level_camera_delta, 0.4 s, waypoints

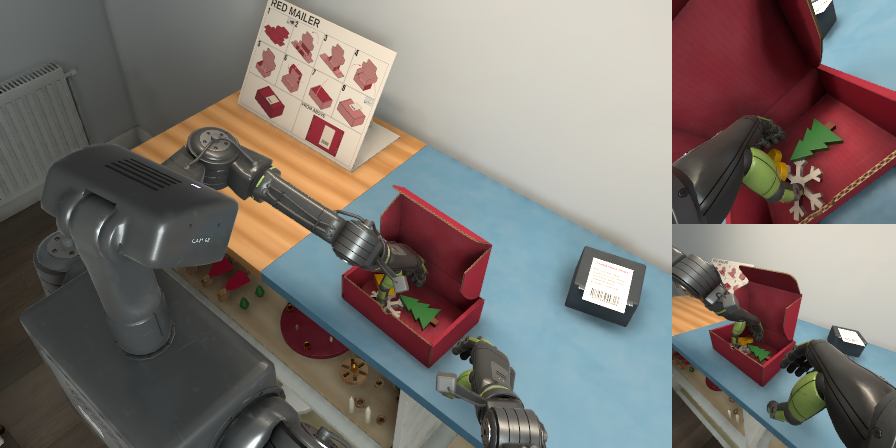R 192 921 563, -37 83 42, 45 -23 86, 53, tips 15 13 124, 21 80 125, 4 81 126, -12 82 121, -28 83 109. L 127 1002 791, 1 100 0, -81 0 -59, 71, tips 15 -4 124, 20 -90 125, 4 -90 125, -13 -90 121, -27 -92 108. Base. Camera 1893, 0 72 70, 100 0 0

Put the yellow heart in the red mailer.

R500500500500500500501t500499500i500500500m500500500r500500500l500500500 L499486499500500500501t500500500i501500500m500500501r500500500l500499500 B500500500
